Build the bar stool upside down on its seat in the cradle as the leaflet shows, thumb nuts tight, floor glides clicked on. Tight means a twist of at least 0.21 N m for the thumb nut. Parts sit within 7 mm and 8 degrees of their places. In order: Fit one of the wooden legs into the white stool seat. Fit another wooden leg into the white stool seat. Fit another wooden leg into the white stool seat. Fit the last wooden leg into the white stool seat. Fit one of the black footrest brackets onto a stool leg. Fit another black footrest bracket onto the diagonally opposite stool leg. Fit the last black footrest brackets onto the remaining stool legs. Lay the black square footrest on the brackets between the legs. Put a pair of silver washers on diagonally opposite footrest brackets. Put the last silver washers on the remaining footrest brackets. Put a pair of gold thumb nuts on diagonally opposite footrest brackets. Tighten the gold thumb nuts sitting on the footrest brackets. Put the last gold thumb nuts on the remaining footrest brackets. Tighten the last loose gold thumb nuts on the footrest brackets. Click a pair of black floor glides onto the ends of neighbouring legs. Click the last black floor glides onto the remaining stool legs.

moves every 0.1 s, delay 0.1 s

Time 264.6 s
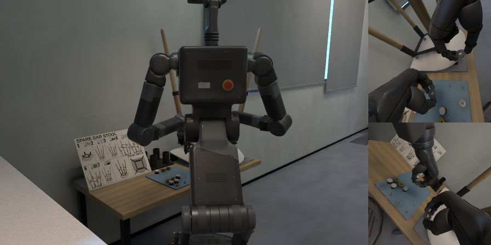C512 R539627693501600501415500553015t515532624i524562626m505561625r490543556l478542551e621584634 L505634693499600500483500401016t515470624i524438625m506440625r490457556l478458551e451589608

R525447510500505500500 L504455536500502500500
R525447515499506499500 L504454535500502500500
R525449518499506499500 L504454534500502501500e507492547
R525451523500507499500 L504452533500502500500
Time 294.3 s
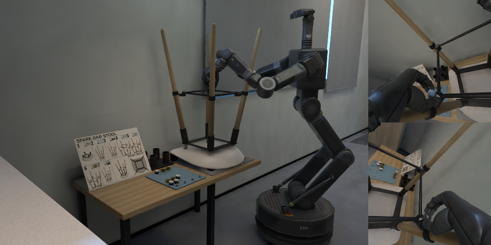C512 R546550823500600505404502472016t514529625i524559625m506561625r490543556l478541551e629543855 L544550738500600495594499466016t514469624i524440625m506438625r490457556l478458551e616546690

R501509501 L502509500
R501508500 L501508500
R501505500 L501504500
L501501500
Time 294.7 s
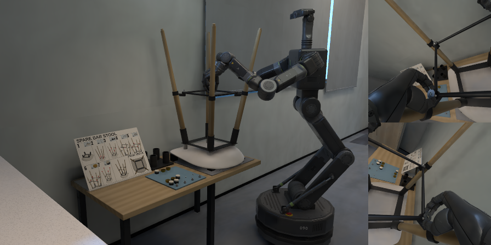C512 R546555824500600505404502472016t514529625i524559625m506561625r490543556l478541551e630546856 L543555738500600495594499466016t514469624i524440625m506438625r490457556l478458551e617548690

hold
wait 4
R502498500 L502498500
hold
hold
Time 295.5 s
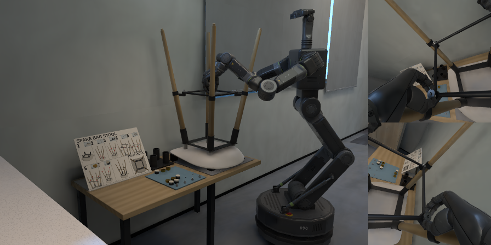C512 R546555823500600505404501472016t514529625i524559625m506561625r490543556l478541551e630546856 L544555738500600495594499466016t514469624i524440625m506438625r490457556l478458551e617548690

hold
R501502500 L501502500
R501504501 L501504500
R501504501 L501504500
hold
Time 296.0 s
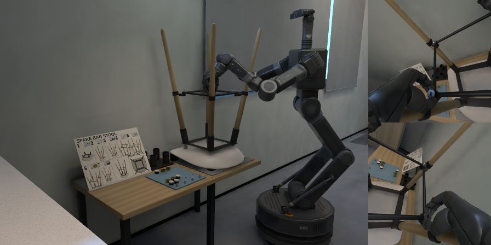C512 R546557824500600505404502472016t514529625i524559625m506561625r490543556l478541551e631546856 L544557738500600495594499466016t514469624i524440625m506438625r490457556l478458551e618549689

hold
hold
Rt501507498i499497499m500495498 Lt500491497i499505498m500505498
Rt500499500i500499500m500499500 Lt500499500i500501500m500501500
Ri500501500m500501500 Lt500501500i500499500m500499500
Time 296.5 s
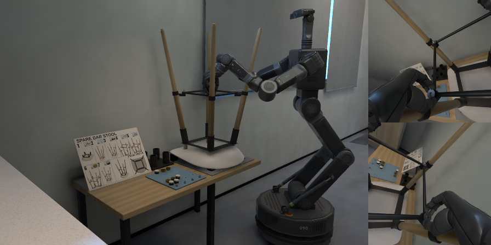C512 R546557824500600505404502472017t515528625i524560625m506561625r490543556l478541551e631547856 L544557738500600495594499466017t514470624i524440625m506437626r490457556l478458551e618549689

Rt500499500i500502500m500502500 Lt500501500i500498500m500498500
Rt500499500i500502500m500502500 Lt500501500i500498500m500498500
Rt500498500i500503500m500503500 Lt500502500i500497500m500497500
Rt500496500i500506500m500505500r500499504l500499503 Lt500503500i500496500m500496500
